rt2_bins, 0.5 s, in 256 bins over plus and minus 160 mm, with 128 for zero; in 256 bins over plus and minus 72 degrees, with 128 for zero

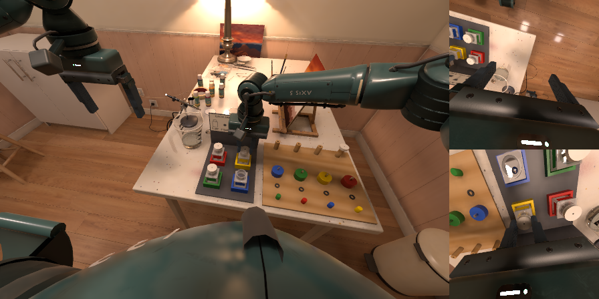R 484 5 88, 0 0 -100, 1 100 0, 28. L 390 314 270, 0 0 -100, 0 100 0, 110. Base. Camera 107 13 492, 66 11 -74, 16 -99 0

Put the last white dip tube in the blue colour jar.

0 128 128 130 128 128 128 161 128 128 128 128 128 128 0 128 128 128
